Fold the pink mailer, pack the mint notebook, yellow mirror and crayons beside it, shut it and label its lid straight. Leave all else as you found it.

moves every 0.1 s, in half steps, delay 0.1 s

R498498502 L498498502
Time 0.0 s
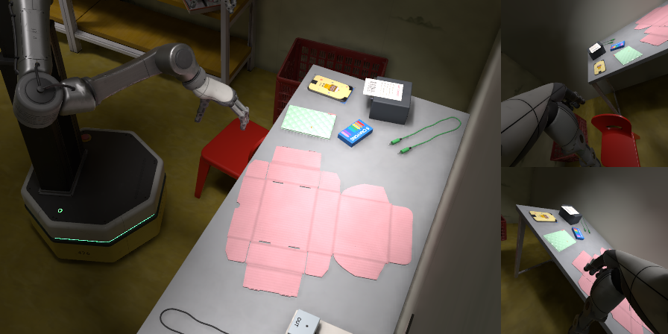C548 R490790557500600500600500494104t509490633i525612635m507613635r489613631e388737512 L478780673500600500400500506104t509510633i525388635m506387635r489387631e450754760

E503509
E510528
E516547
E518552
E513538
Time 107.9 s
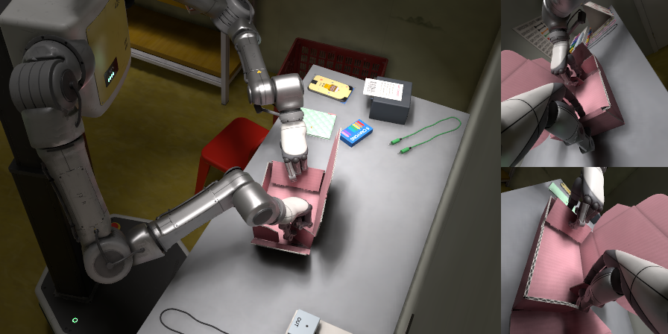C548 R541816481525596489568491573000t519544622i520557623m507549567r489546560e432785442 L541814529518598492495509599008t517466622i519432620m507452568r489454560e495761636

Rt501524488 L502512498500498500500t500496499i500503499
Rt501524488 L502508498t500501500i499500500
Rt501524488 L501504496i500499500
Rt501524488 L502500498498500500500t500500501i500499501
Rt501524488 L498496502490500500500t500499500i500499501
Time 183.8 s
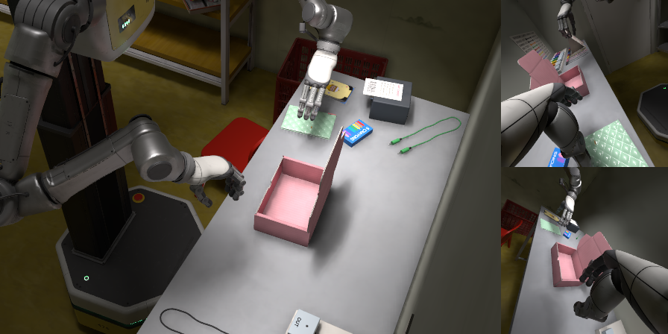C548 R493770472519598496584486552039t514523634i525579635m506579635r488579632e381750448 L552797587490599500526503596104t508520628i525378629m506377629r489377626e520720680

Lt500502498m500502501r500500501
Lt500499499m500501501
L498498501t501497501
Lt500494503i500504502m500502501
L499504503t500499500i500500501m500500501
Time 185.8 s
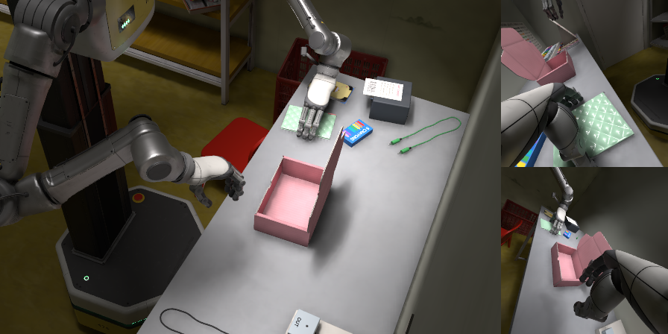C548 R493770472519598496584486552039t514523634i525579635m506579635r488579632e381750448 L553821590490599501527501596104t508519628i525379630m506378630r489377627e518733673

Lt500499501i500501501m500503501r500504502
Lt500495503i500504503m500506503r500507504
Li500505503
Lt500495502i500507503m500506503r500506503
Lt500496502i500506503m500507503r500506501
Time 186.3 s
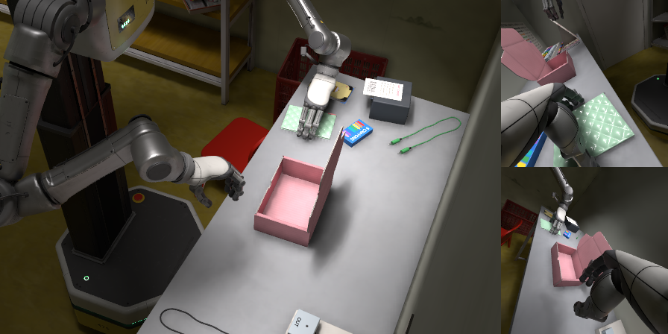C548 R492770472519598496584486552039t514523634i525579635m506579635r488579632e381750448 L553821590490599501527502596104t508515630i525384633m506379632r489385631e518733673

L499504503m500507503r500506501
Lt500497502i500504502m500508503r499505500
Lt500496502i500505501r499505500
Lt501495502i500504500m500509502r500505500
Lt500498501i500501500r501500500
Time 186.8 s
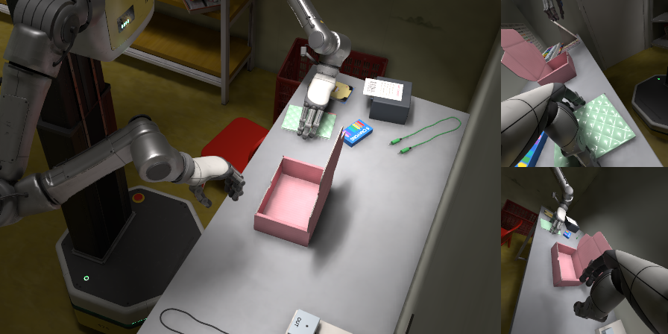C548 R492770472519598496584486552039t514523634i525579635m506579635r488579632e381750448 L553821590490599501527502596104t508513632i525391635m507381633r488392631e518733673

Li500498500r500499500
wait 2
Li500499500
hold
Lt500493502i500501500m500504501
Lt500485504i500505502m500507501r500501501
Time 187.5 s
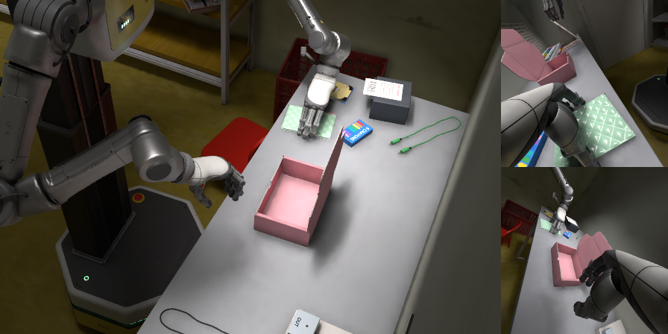C548 R492770472519598496584486552039t514523634i525579635m506579635r488579632e381750448 L554821590490599501527502596104t508513632i525389635m507381633r489391631e518733673

Lt500476504i500509502m500510501r500502501
Lt500475504i499510502r500503501
Lt500477504i499512503m499509502r500504501
Lt500477504i499515503m499509503r500505501
Lt500477504
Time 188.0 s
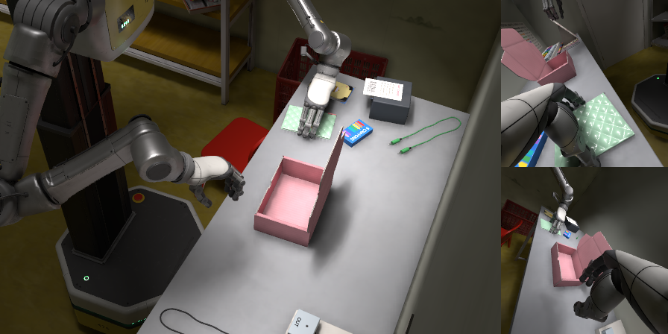C548 R492770472519598496584486552039t514523634i525579635m506579635r488579632e381750448 L554821590490599501527501596104t509509633i525389635m507384633r489390631e518733673

Lt499477504
L498506505t499477504
L498500505t499477504
L499490504t499477504e507488502
L499464504t499477503m500506501e510474509
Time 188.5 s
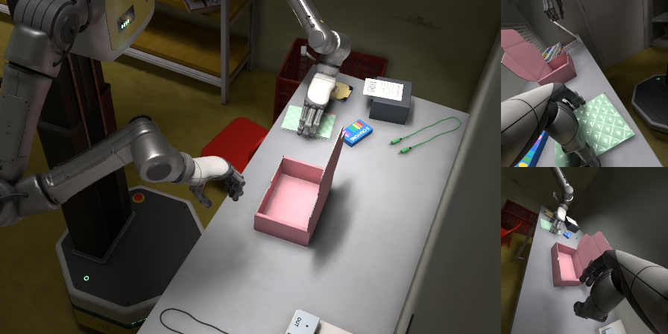C548 R493770472519598496584486552039t514523634i525579635m506579635r488579632e381750448 L554820590490599501527501596103t509509633i525390635m506389635r489390631e518732673

L498438501t499477503i499515503m500501500r500506501e511464517
L498424501t499477503
L498426501t499477503
L498430501t498477503
L498438501t498477503
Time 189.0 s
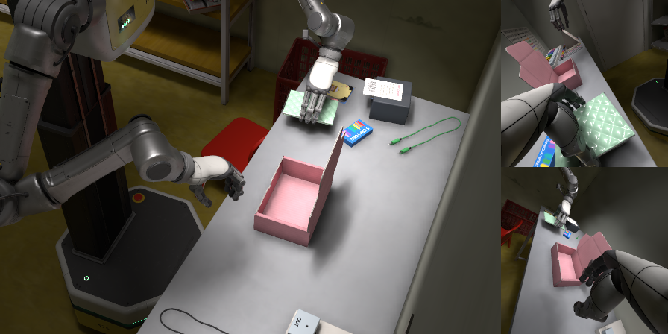C548 R492770472519598496584486552039t514523634i525579635m506579635r488579632e381750448 L554803591490599502527501596103t509509633i525390635m507389635r489390631e520723679

L500458500t498477503
L497478499t498477503i499516503
Lt498477503
Lt498477503
Lt498477503
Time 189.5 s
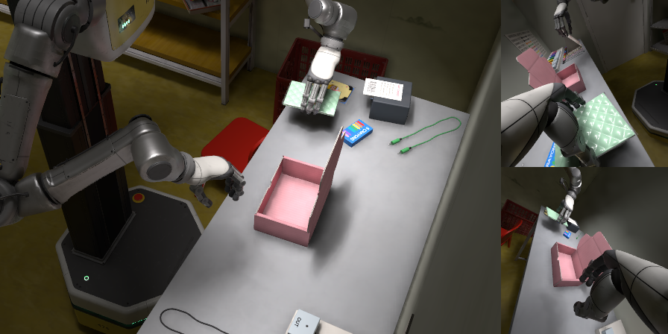C548 R493770472519598496584486552039t514523634i525579635m506579635r488579632e381750448 L554797590490599502527501596103t509509633i525390636m507389635r489390631e520720680

Lt498477503
L497498497498498501500t497477503m501501500
L493492475496486499500t497477503
L488488449494472500500t497477503
L483486436491466499500t497477503m500501500
L482486434489466500500t497477503
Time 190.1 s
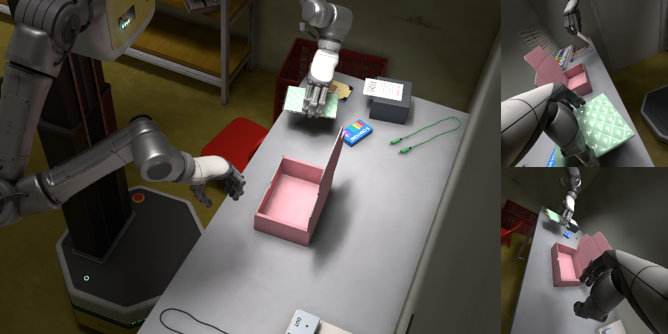C548 R493770472519598496584486552039t514523634i525579635m506579635r488579632e381750448 L552795582489599497511504599103t509509633i525390636m507389635r489390631e519722680

L482486432489464500500t497477503
L482488432489464498500t497477503
L482490432490466495500t497477503
L482492432490466495500t497477503
L482492432490464495500t497477503
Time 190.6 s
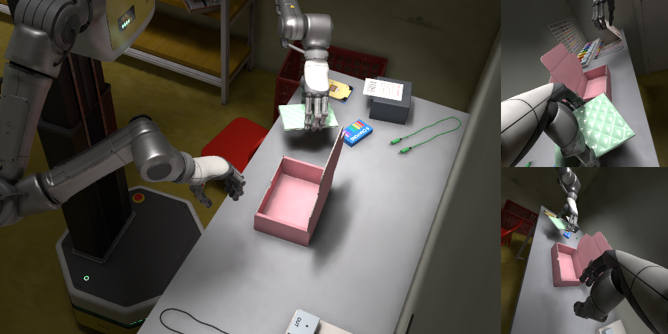C548 R493770472519598496584486552039t514523634i525579635m506579635r488579632e381750448 L548793563493599486480513597103t509509633i525390636m507389635r489390631e514735676

L482494432489464493500t497477503i499516503
L482496432488464491500t496477503
L484498433490464491500t496477503
L484498433490464491500t496477503
L482498434490464491500t496477503
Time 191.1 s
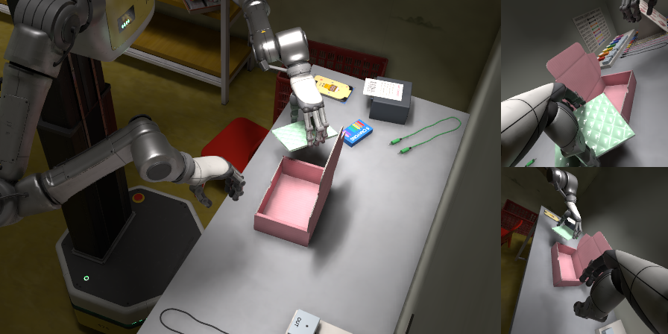C548 R492770472519598496584486552039t514523634i525579635m506579635r488579632e381750448 L545792545505597477451522584103t509509633i525390636m507389635r489390631e499760660

L482498434490464491500t496477503
L482498432492464490500t496478503
L482500432492464490500t496478503
L482500432492464490500t496478503r501506501e426542397
L482500434492464490500t496477503e449526408
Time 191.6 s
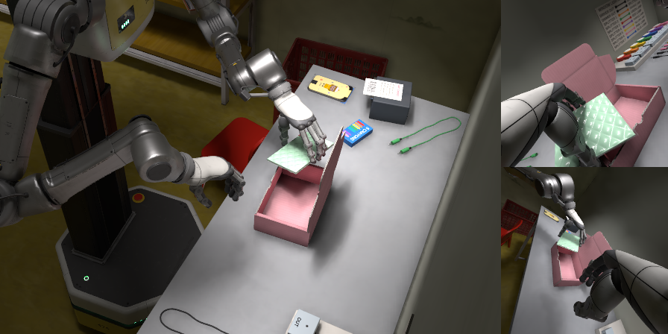C548 R492770472519598496584486552039t514523634i525579635m506579635r488579632e381750448 L541792527520594474429532563103t509509633i525390636m507389635r489390631e480776634

L482498434491466493500t496477503e475510420
L482498432491466493500t496477503i499517503r500506501e493502424
L485500435492466490500t496478503e500494425
L490508444492470490500t496478503e492494433
L494520455493478492500t496477503
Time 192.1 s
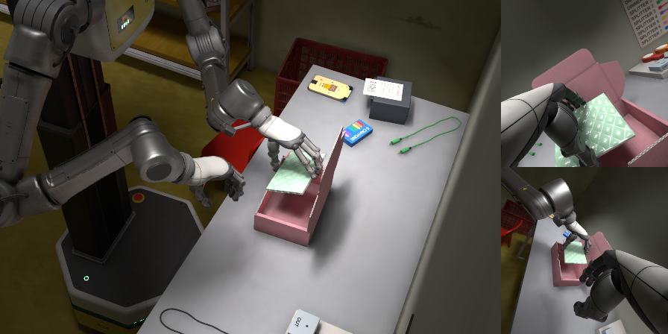C548 R493770472519598496584486552039t514523634i525579635m506579635r488579632e381750448 L539793510534591475416541536103t509509633i526391636m507389635r489390631e476777615

L501536474495488493500t496477503
L507548491495498493500t496477503
L507554502t496477503
L502552506500500500500t496477503
L499542503502500506500t496477503
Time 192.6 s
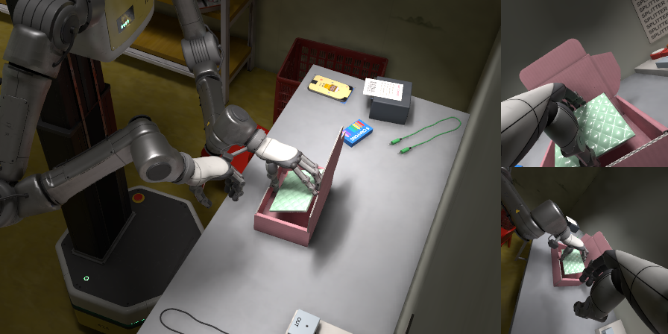C548 R493770472519598496584486552039t514523634i525579635m506579635r488579632e381750448 L540806506539589475416545531103t509509633i525391636m507389635r489390631e473777611

L500534500503500509500t496477503e508498493
L503530501505500513500t496477503m500500499
L503528503505500515500t496477503
L503520501507500519500t496477503
L503514501509500524500t496478503i498516503m499504501
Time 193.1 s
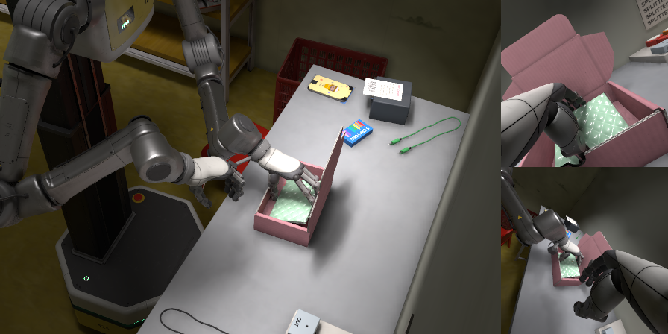C548 R493770472519598496584486552039t514523634i525579635m506579635r488579632e381750448 L540814506528594479412533533103t509509633i525391636m507389634r489390631e474776608

L503510501510500526500t496478503
L503508501509500524500t496478503e530484483
L503502501505500515500t496478503i499516503m500503501e529488492
Lt496478503
L499498503501500502500t495478503
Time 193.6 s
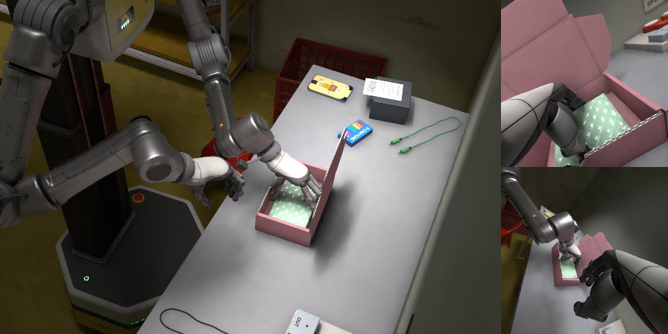C548 R493770472519598496584486552039t514523634i525579635m506579635r488579632e381750448 L540817506512598485407516534103t509509633i525391636m507390635r489391631e479774605

Lt495478503
Lt495478503r500506501
L499500503t496484503i499512503m500502500r500504501
Lt499495501i500504501m500501500r500501500
Lt500501500i500499500m500499500r500499500
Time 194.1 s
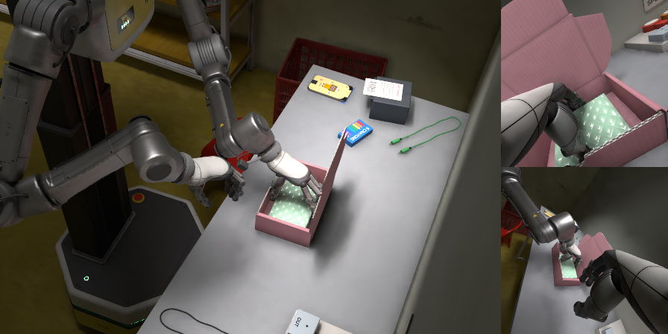C548 R492770472519598496584486552039t514523634i525579635m506579635r488579632e381750448 L540817506512598485407516534103t509510633i525391636m507390635r489390632e479774605

L499498503500502500500
L497496503499502498500i500499500m500498500r500499500
L495478504495500487500t500501500i500499500m500498500r500499500
L495454504490500474500t500503499i500497499m500495499r500497499
L493438505490500472500t500504498i500496498m500495498r500496499
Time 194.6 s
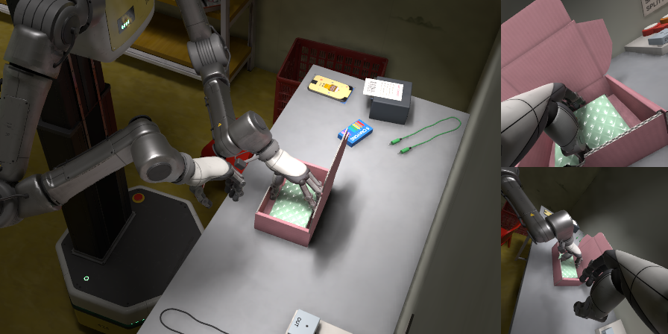C548 R493770472519598496584486552039t514523634i525579635m506579635r488579632e381750448 L540812506521596482410526534104t509512633i525389635m507388635r489388631e477775608

L491432505490500478500i500497498e497504516
L489424506493500488500e505500507
L486420509499500498500e511496500
L481430524505506509500t500499500e524494513
L482448545508514516500t500498501i500495498m500501501e531494533
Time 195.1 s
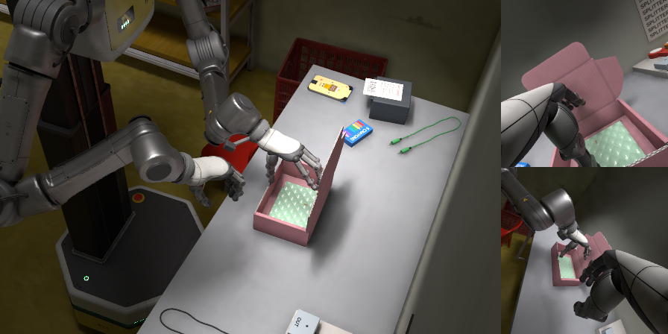C548 R492770472519598496584486552039t514523634i525579635m506579635r488579632e381750448 L537794508528594478412534534104t508515631i525390636m507384633r489385630e479775612

L495470568510524516500e537494565
L510488586509532512500r500499500e544490591
L519496593508534510500e549482606
L521498592508536510500e555470610
L522498590508536510500
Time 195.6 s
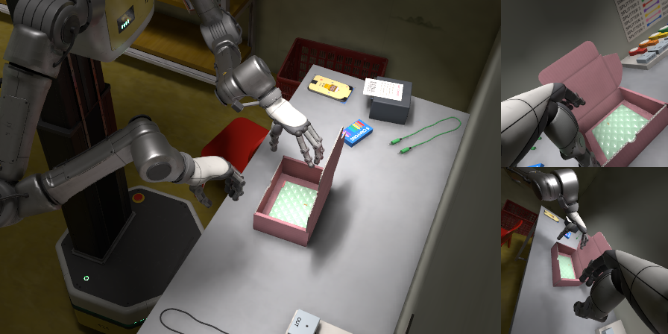C548 R493770472519598496584486552039t514523634i525579635m506579635r488579632e381750448 L539790529512597480422522559104t508513632i525390636m507385634r489384630e490772635

L522498590507536508500
L520498591507536508500
L521498592508536510500
L523498592508536510500
L527498590507536508500
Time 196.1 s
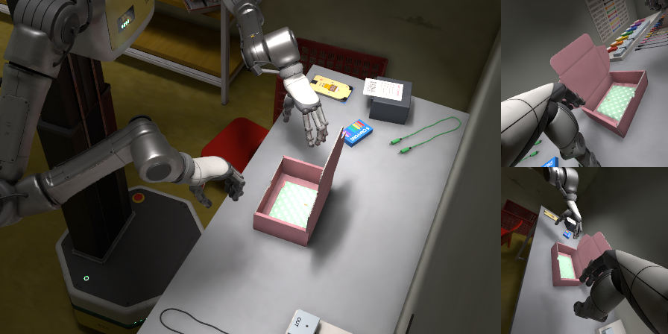C548 R492770472519598496584486552039t514523634i525579635m506579635r488579632e381750448 L544791552500599486444512582104t508513632i525390636m507385634r489384630e503756663

L529500592505536507500
L530502593504536505500
L530504595506538504500
L532504595506538504500
L537504595503536503500
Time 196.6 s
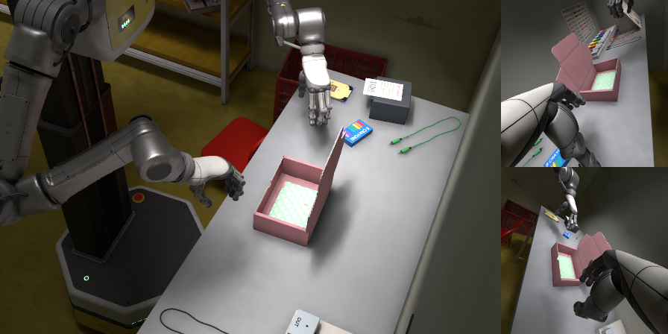C548 R493770472519598496584486552039t514523634i525579635m506579635r488579632e381750448 L552792576493599492475506597104t508513632i525390636m507385634r489384630e513729683

L539504596503536501500
L539506596503536501500
L539504594503536501500
L538504593503536501500
L536504593503538501500
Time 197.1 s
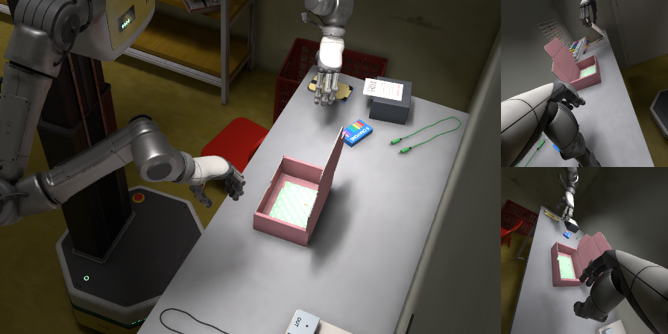C548 R493770472519598496584486552039t514523634i525579635m506579635r488579632e381750448 L562794601491600497507504600104t508513632i525390636m507385634r489384630e516715688

L538506593503538501500
L538506593503536503500
L534506588505534502500
L531504578504532501500
L519504553502522499500
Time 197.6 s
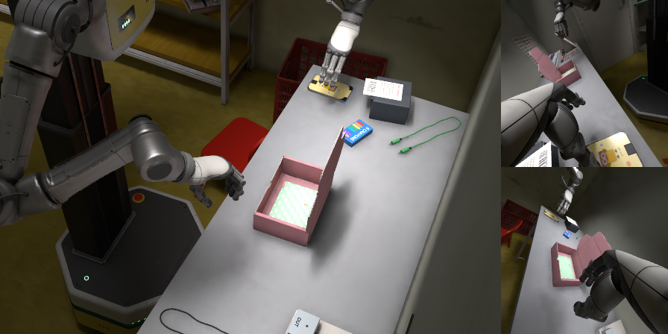C548 R493770472519598496584486552039t514523634i525579635m506579635r488579632e381750448 L571796624490599502538502592104t508513632i525390636m507385634r489384630e519715685

L510500528502512499500
hold
hold
hold
L498498501
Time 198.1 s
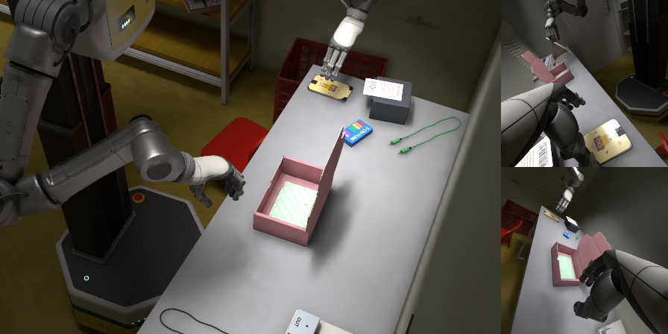C548 R493770472519598496584486552039t514523634i525579635m506579635r488579632e380750448 L573797628490599503543502590104t508513632i525390636m507385634r489384630e520716684

L498506501t500498501i500499500m500502501r500504501
L497538503t501495502i500501500m500505501r500506501
L498572505500502500500t500493501m500502500e507538468
L498590505t500499501i500499500m500501500r500501500e510544458
L499586503t500499500i501500500m500502500r500501500e507548455
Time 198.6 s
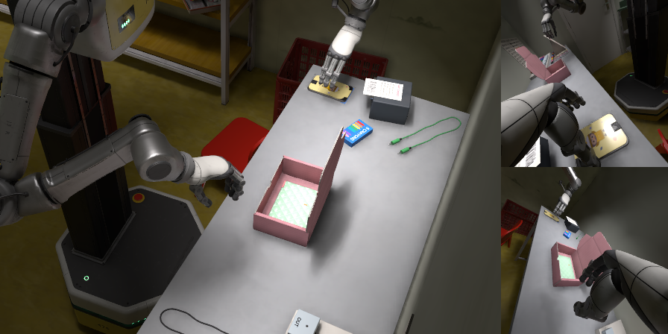C548 R493770472519598496584486552039t514523634i525579635m506579635r488579632e381750448 L573810629490599503544502590102t509507633i525390635m507388635r489389631e521722678

L497562503
L496532501i500501500
L496518501
L496516501
L497510499
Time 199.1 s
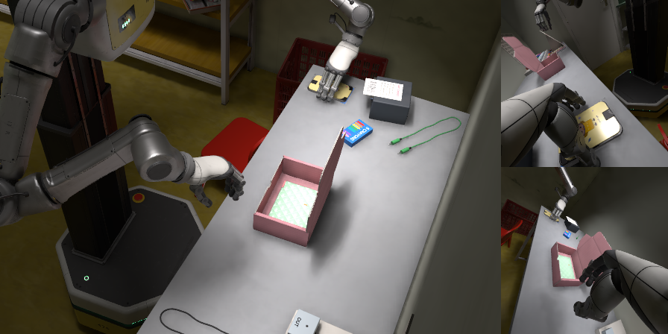C548 R492770472519598496584486552039t514523634i525579635m506579635r488579632e380750448 L572820629490599503544502590100t509507634i525391636m507390635r489390631e521728673

hold
hold
hold
Lt501496500i500503500m499505501r500504500
Lt501494500i500505500m499506501r500505500
Lr500505500
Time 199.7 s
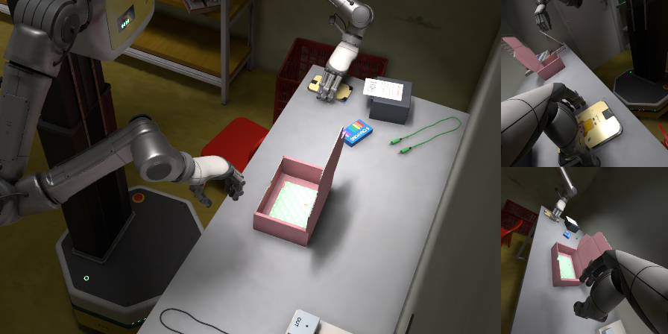C548 R492770472519598496584486552039t514523634i525579635m506579635r488579632e381750448 L572820629490599502544502590096t510505633i525394636m507391635r489394631e521729673

Lt501493501i500504500m499506501r500505500
Lt501493501i500504500m499506501r500505500
L499506503i500504500r500505500
Li500504500r500505500
Lt501494501i500504500r500505500
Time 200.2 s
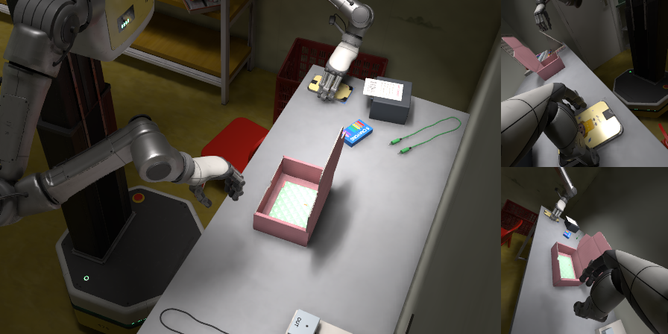C548 R492770472519598496584486552039t514523634i525579635m506579635r488579632e381750448 L572820629490600502544502590089t510501634i525401636m507392635r489401631e521729673

Lt501494500i500504500r500505500
Li500504500r500505500
Lt500498500i500504500m499501500r499500500
L499506503503500501500t500497501i501500500
Lt501489501i500504500m499504501r500499500
Lt501480501i499509500m499507501r500502500
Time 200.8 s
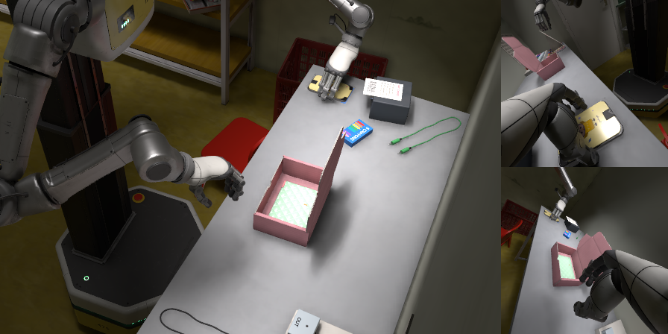C548 R492770472519598496584486552039t514523634i525579635m506579635r488579632e381750448 L572820629490599503544502590086t510500634i525404635m507392634r488404631e521728672

Lt501475500i499513500m499509501r500504500
Lt501476500i499512500m499510501r500504500
L496506501t501476499i499513500r500504500
Lt501476499r500505500
Lt501476499i499514500
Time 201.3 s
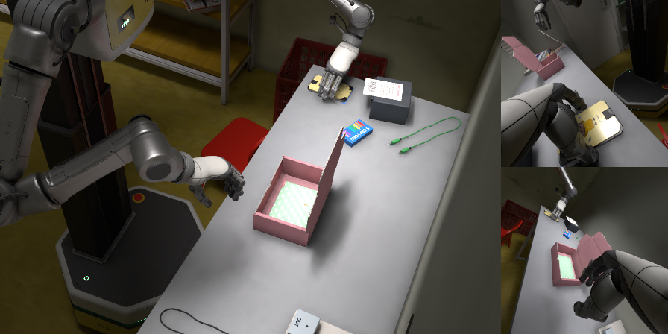C548 R492770472519598496584486552039t514523634i525579635m506579635r488579632e381750448 L573820629490599503544502590081t511497634i525404635m507395635r489404631e521728673

Lt500477500
Lt500477500m500506501
L497502503t500477499
L497496503t500477499m500505501
L497476503t500477499
L498450501t500478499i499516499m500501500r501506500
L498430501t499479499i499515500m499501500r501505500
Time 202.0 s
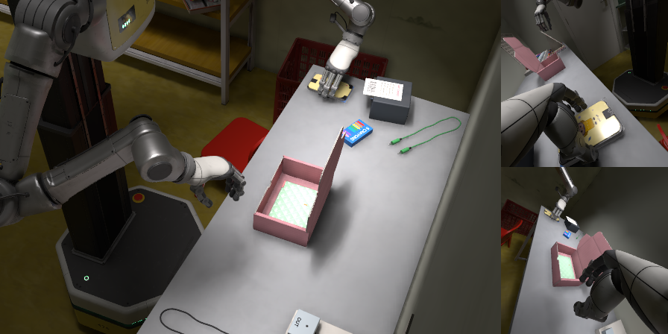C548 R493770472519598496584486552039t514523634i525579635m506579635r488579632e381750448 L573815629490599504544501590078t511496634i525404636m507400636r489404631e520726676

L496424501t499478499
L496428501t499478499e503458525
L497434499t499479499
L499448498t499479499
L498470501t501481497i500513498m500510499r499503500
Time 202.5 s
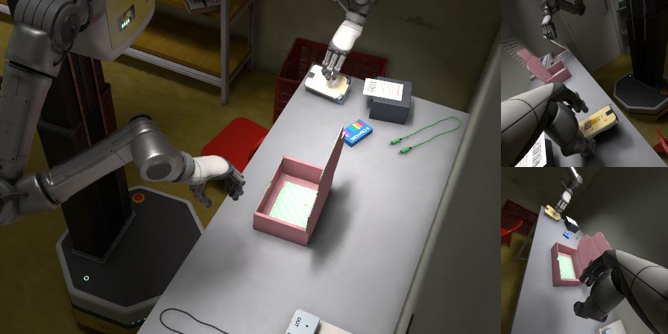C548 R493770472519598496584486552039t514523634i525579635m506579635r488579632e380750448 L572798629490599504544501590052t514478634i524418636m506401636r489408631e520716683

L498488501t500484497i500512498m500513499r499503500
Lt499506501i501501500m501500500
L497498499t498509502i501499501m500498500r500505500
Lt499505502i501501501m500501500r500505500
L498498501m500505500r500505500
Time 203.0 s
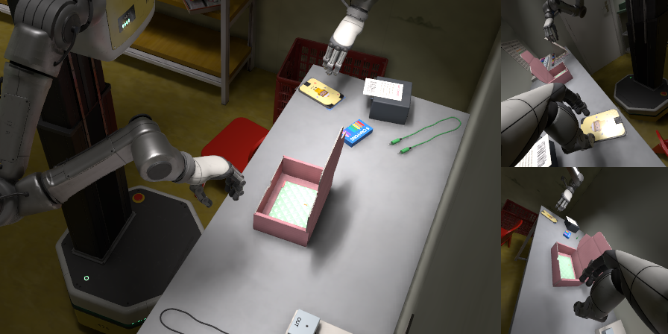C548 R493770472519598496584486552039t514523634i525579635m506579635r488579632e381750448 L572797629490599504544501590042t514475634i525425635m506408635r489414631e520715684

Li500504500m500505500r500505500
Lt501497500i500505500m500505500r500505500
Lt501497500m500505500r500505500
Lt501497500i500505500m500505500r500505500
Lt500497500i500505500m500505500r500505500
